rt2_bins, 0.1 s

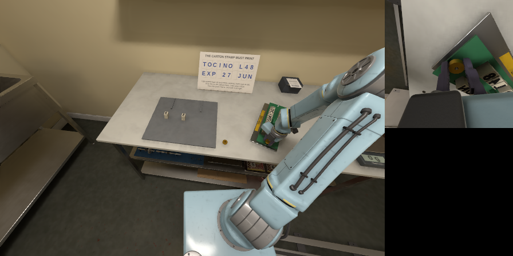R 393 -238 842, 1 0 -100, 92 38 1, 26. Base. Camera 16 182 1450, 63 -2 -78, -4 -100 0

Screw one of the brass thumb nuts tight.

0 128 129 128 128 128 112 173 128 128 128
